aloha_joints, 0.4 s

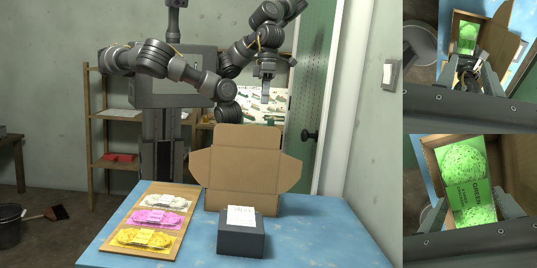R joints 97 -9 -115 81 -49 1 120, 525 116 939, 14 27 -95, 89 -47 0, 78. L joints 137 22 -126 108 -56 29 55, 522 178 1183, 12 -7 -99, 87 -48 14, 40. Torso joints 789. Base. Camera 1446 -423 1329, -90 37 -24, 37 93 5
[2.383, 0.392, -2.201, 1.885, -0.985, 0.508, 0.958, 0.36, 1.685, -0.162, -2.015, 1.413, -0.859, 0.026, 2.102, 0.71, 0.789, 0.000, 0.000, 0.000]

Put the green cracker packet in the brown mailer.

[2.382, 0.390, -2.201, 1.883, -0.985, 0.509, 0.958, 0.36, 1.626, -0.171, -2.043, 1.373, -0.831, -0.005, 2.069, 0.69, 0.789, 0.000, 0.000, 0.000]
